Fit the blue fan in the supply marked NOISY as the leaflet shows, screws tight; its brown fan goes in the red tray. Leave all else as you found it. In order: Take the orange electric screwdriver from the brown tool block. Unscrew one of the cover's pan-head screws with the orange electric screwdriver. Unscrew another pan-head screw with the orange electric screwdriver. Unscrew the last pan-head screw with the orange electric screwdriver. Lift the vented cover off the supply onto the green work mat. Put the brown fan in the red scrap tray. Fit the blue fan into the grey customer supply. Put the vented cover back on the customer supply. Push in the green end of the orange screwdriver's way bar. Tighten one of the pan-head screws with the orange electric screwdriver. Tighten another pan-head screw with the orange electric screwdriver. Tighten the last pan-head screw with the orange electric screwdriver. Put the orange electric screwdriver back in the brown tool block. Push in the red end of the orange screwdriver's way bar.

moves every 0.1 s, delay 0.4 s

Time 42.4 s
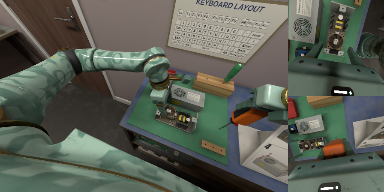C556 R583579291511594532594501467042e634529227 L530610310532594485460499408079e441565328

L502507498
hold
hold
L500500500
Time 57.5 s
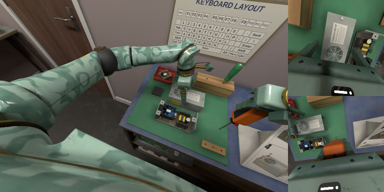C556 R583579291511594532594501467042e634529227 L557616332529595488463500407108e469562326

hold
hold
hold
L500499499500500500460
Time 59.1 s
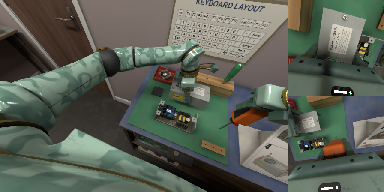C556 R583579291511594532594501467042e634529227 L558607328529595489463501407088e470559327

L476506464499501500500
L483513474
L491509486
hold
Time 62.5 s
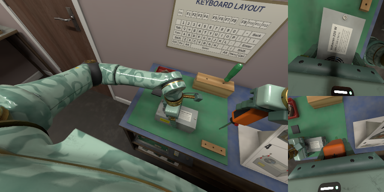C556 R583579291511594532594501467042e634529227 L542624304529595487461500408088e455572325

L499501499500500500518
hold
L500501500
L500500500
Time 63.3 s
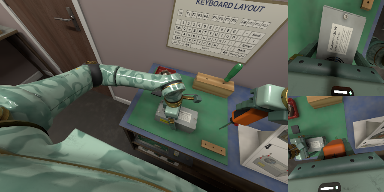C556 R583579291511594532594501467042e634529227 L542626304529595488461500408106e455573324

L498481501494499482500
L499480501494499482500
L499479501495498482500
L499479500494498482500
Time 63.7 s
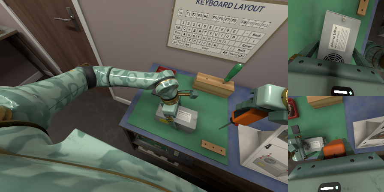C556 R583579291511594532594501467042e634529227 L542620304545588483463500407106e446576323

L500480498494498483496
L503480496494498483500
L505479495494498482497
L506478494494498482500
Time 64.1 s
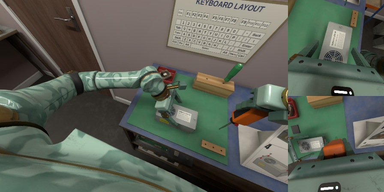C556 R583579291511594532594501467042e634529227 L541612305564573478465502406106e435580320

R497497500 L506479494494499482497
R484489505 L507479493494499482500
R470482510500498500500 L507479493494498482497
R462481513499496500500 L505478493494498481500
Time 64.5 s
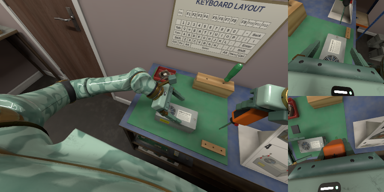C556 R583579291511594532594501467042e634529227 L543602303583550474469502405099e426587312

R461484515500496500500e479485540 L505478493494498482497
R461490517500496500500 L506478493494498482500
R464495517500496500500 L505480494495498483500
R478497510501497500500 L502488497497499489500
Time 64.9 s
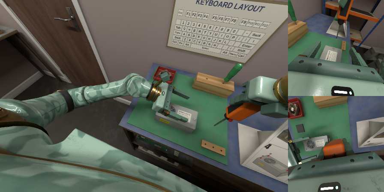C556 R575574294510594532595500468042e631525235 L546595301592527473471501404093e424592307

R492498503 L501495498
hold
hold
L511498497499500500500
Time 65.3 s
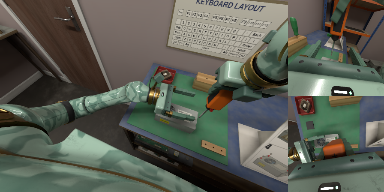C556 R559571301509594532597500474042e620518253 L548586298597501474474500403090e425600297

L523497493
L528497491500499501500e528504502
L525497491
L513498491
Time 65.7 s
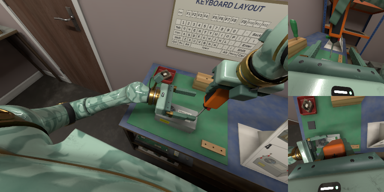C556 R558571301509594533597500474042e620519253 L550585298597500474474500403090e427600298

L502499490
L497499489
L497499489
L498499493
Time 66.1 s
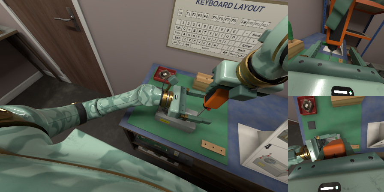C556 R558571301509594533597500474042e620519253 L560584295597501475475500403090e436602298

L499499498
R500499501501500500500 L498499506
L493499514
L479499518
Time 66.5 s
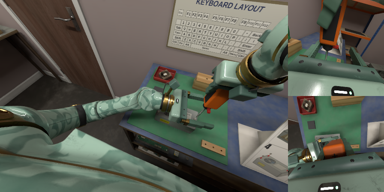C556 R558571301508594532597500474042e620519253 L559584291597501475475500403091e436603296

L467499516
L476499508
L491499502
hold
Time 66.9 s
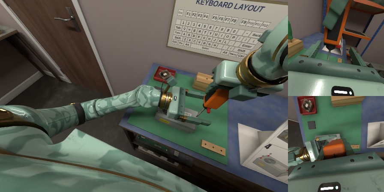C556 R558571301508594533597501474042e620519253 L554584296597501475475500403090e431601298

hold
R500502498 L482514499502503507506
R500506497500499500500 L464528498505505514512
R499509498 L457532498506506516500
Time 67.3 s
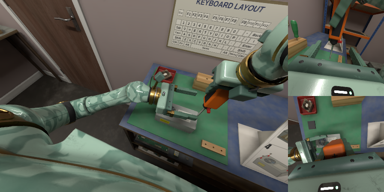C556 R558571301508594533597500474042e620519253 L548584298597501475475500403090e426599298

R500510499 L458533498506507516507
R500510499 L458533498505507517500
R500509500 L459532499505506516500
R500508499 L471530499504504511500
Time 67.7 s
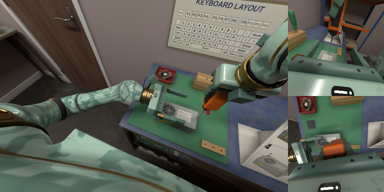C556 R559574301508594533597500475042e621521253 L536594298594518470470501405102e414593300

L486528499502503506500
L496523501
L499516501
L499509500500500501500
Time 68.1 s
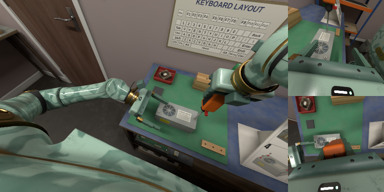C556 R559576301508594534597500475042e621523254 L521607298585539465462500407109e403584301

hold
hold
hold
R501509501
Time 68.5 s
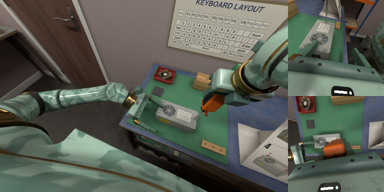C556 R559576301508594534597501475042e621523254 L520613298585540465461503408109e403585300

R501510502
hold
hold
R501510501
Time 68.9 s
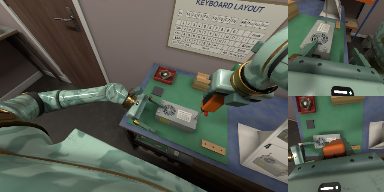C556 R559576301508594534597501475042e621523254 L520613298585539465461504408109e403585299

hold
hold
hold
hold
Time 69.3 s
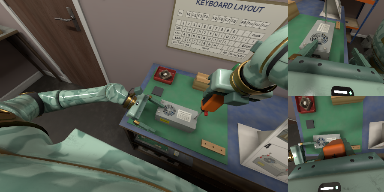C556 R559576301508594533597501475042e621523254 L520613298585539466461504408109e403585300

hold
hold
hold
hold
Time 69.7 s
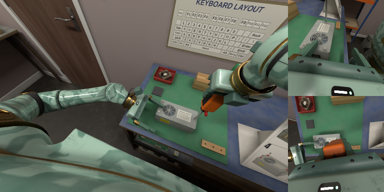C556 R559576301508594533597501475042e621523254 L520613298585539466461504408109e403585299

hold
hold
hold
hold
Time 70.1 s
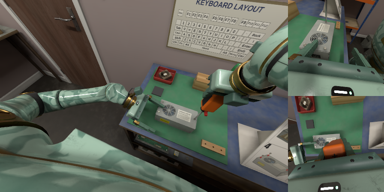C556 R559577301508594533597501475042e621523254 L520613298585539466461504408109e403585299

hold
hold
hold
R501508501 L500507500
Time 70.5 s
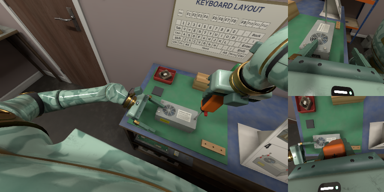C556 R559577301508594534597501477042e621524254 L519613298585539465461504408109e403585300

hold
hold
hold
R500508501499494500500
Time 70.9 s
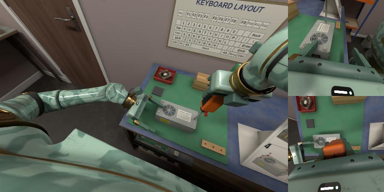C556 R559577301508594534597500478042e621524254 L520613298585539465461504408109e403585300

R500506501499488500500
R500501501499490500500
R499493502
R491484503
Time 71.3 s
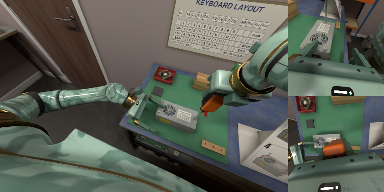C556 R558577301507594534598500480042e622524254 L520613298585539465461504408109e403585300

R479479504500499500500
R465486507e475488527
R454494511500499500500e466489535
R449499512500498500500e459489536
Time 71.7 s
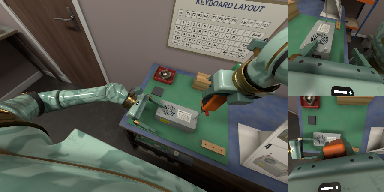C556 R557575302503594533599500489042e622525253 L519613298585539465461504408109e402585299

R448499511e458490532
R448498510501498501500e454493529
R452498510
R471499506
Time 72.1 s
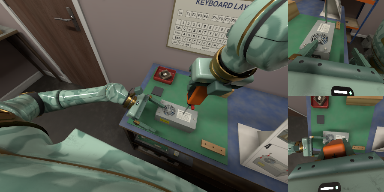C556 R538570306503594533600500490042e606517267 L520613298585539465461504408109e403585299

R490499502
hold
hold
hold
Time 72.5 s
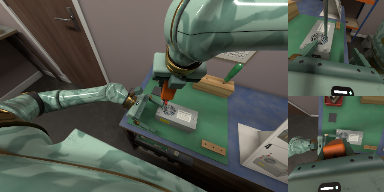C556 R520570309503594534600500492042e590514277 L520613298585539465461504408109e403585299

hold
R501499501
hold
R500499501
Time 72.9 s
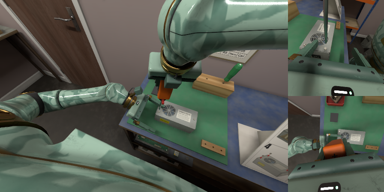C556 R519570309502594534600501492042e590514277 L520613298585539465461504408109e403585299

hold
hold
hold
R501505500
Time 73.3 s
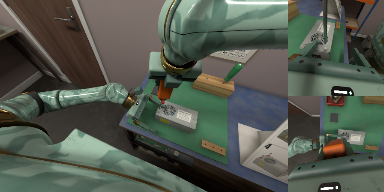C556 R519570310502594534600501492042e590514277 L520613298585539465461504408109e403585299

R501511499
R501512499
R500511500
R500510500
R500510500
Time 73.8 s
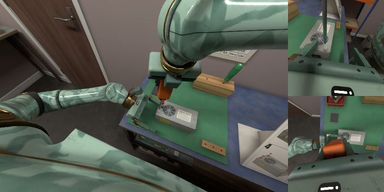C556 R520572310502594534600501492042e590516278 L520613298585539465461504408109e403585299

hold
R501508500
hold
hold
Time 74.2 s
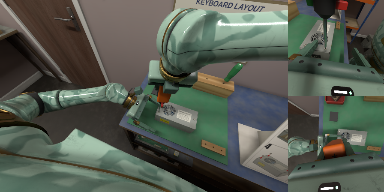C556 R519576309502594535600501492042e590518278 L520613298585539466461504408109e403585299

hold
R500509502
R499510503
hold
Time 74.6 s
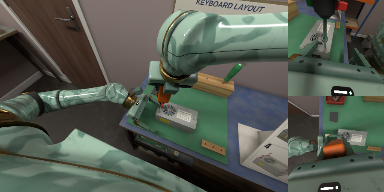C556 R520576310502594535600501492042e590518278 L520613298585539465461504408109e403585299

hold
hold
hold
hold
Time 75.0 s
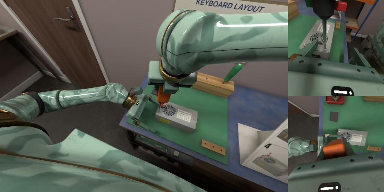C556 R519576310502594534600500492042e589518279 L520613298585540466461504408109e403585300

hold
hold
hold
hold
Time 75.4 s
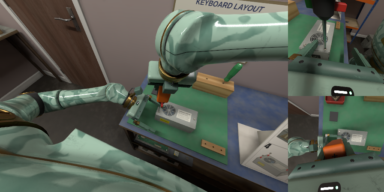C556 R519576310502594534600500492042e589518279 L520613298585539466461504408109e403585300

hold
hold
hold
hold
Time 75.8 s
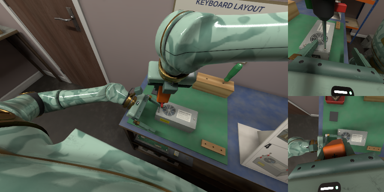C556 R519576310502594534600500492042e589518279 L520613298585539465461504408109e403585300

hold
hold
hold
hold
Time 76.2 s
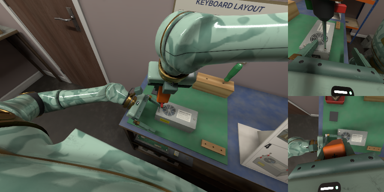C556 R519576310502594534600500492042e589518279 L520613298585540465461504408109e403585300

hold
hold
R500507501
hold
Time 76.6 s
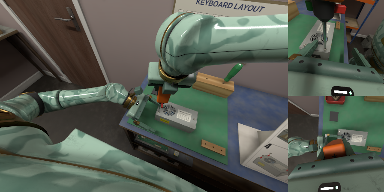C556 R519577310502594534600500493042e590519279 L520613298585540465461504408109e403585300

R500508502
hold
hold
hold
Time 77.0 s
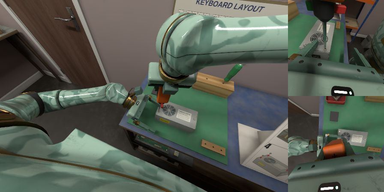C556 R519577310502594535600500494042e590519279 L520613298585540465461504408109e403585300

hold
R500508501500494500500
R499507501500488500500e509517500
R500502502500490500500e506513500
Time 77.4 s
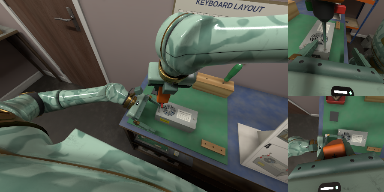C556 R519577310502594534600500493042e590519279 L520613298585540465461504408109e403585300

R500495502
R501484503500500500500
R503476503500502500500
R507478507500508500500
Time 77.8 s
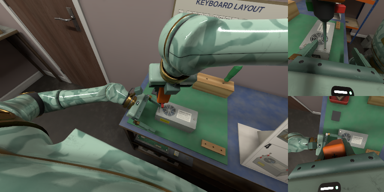C556 R519577310498594534600500505042e591522279 L520613298585539465461504408109e403585299

R511485515500512500500
R512497527500509500500
R512507535e500517505
R508507525
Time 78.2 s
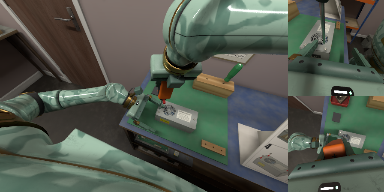C556 R520570311499594534600500503042e592518278 L520613298585539465461504408109e403585299

R504502509
hold
hold
R500500500
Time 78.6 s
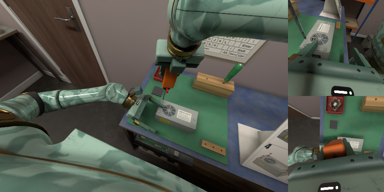C556 R525570323503594534600500492042e591518278 L520613298585539465461504408109e403585299

hold
R500500500
hold
R500500500
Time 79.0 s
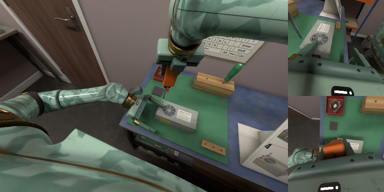C556 R525570323503594534600500492042e591519278 L520613298585539465461504408109e403585299

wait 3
R500504500
R500510499
R501512499
R501511500
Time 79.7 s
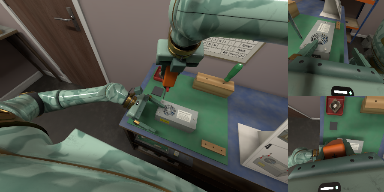C556 R525570323503594534600500492042e591520278 L520613298585539465461504408109e403585299

R500510500
R500509500
R500508500
hold
